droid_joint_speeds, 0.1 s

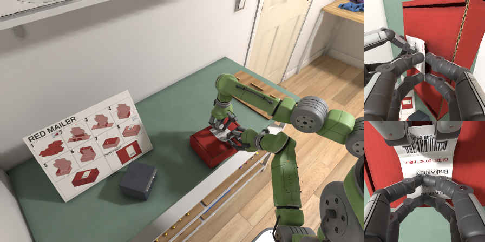R joints -15 26 52 17 39 -117 -29, 608 -55 884, -2 -1 -100, 11 99 -1, 0, tips 19 -7 143, 18 4 143, -18 5 142, -18 -6 143. L joints -44 -12 27 94 -12 -82 66, 526 -46 899, 80 -2 -60, -60 3 -80, 0, tips 19 7 148, 18 -8 147, -18 -7 147, -18 8 146. Torso joints 714. Base. Camera 161 537 1703, 53 -43 -73, -63 -77 0

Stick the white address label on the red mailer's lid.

[0.00, 0.00, 0.00, 0.00, 0.00, 0.00, 0.00, 1.00, 0.000, 0.000, 0.000, 0.000, 0.000, 0.000, 0.000, 0.000, 0.000, 0.000, 0.000, 0.000, 0.00, 0.00, 0.00, 0.00, 0.00, 0.00, 0.00, 0.98, 0.000, 0.009, 0.001, 0.000, -0.013, -0.002, 0.000, -0.014, 0.000, 0.000, 0.000, 0.000, 0.000, 0.000, 0.000, 0.00]
